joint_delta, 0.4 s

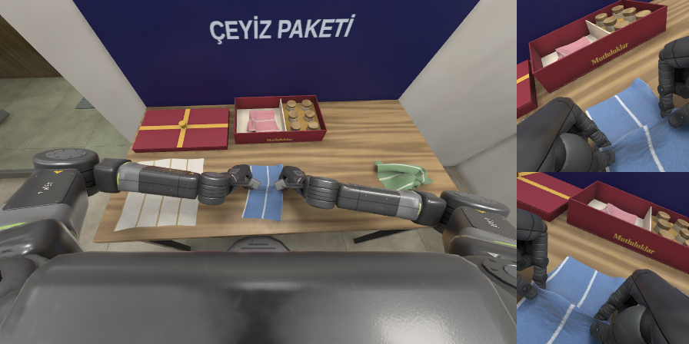R joints 39 48 -81 130 10 -67 92, 328 -77 39, -2 32 -95, 100 3 -2, 0, tips 16 39 125, 16 53 126, 6 45 63, -10 41 57, -22 41 51. L joints 61 38 -103 126 13 -66 107, 333 26 38, -5 -32 -95, -99 11 2, 0, tips 15 -39 125, 16 -54 126, 7 -45 63, -10 -42 56, -22 -42 51. Torso joints 342. Base. Head 0 60. Camera 63 0 616, 49 0 -87, 0 -100 0

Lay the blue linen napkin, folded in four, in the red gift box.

R520503514523532475491501t502522491i504477490m500500500r500502499l500500500 L529503506523533483497501t503478491i505526489m500500500r500500500l501500500 B500500500
